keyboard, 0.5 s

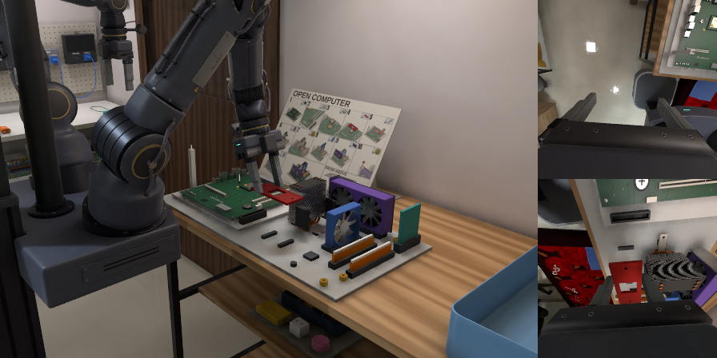R 0 417 1099, 23 94 -26, 75 0 66, 51. L -424 242 1452, 0 100 0, 67 0 -74, 110. Base. Camera 1315, 0 34 94, 100 0 0

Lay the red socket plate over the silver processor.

R> a21 r16 w92 x6
